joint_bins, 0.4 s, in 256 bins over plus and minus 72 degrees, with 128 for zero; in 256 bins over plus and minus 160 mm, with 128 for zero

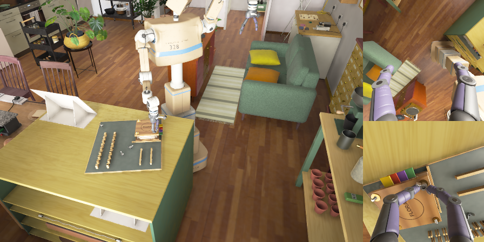R joints 34 11 16 53 -26 -88 51, 461 -402 99, 0 0 -100, 71 -70 0, 15, tips 0 -16 145, 0 16 146. L joints 157 1 126 77 84 72 -58, 339 425 615, 0 0 -100, 0 -100 0, 126, tips 0 75 146, 0 -74 147. Torso joints 747. Base. Camera 1720 -840 1241, -69 35 -63, 46 89 -1

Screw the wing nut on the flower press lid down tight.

127 123 123 132 175 126 179 18 128 126 130 128 131 129 128 128 128 128 128 128 128 255 128 128 128 128 128 128 128 128 128 128
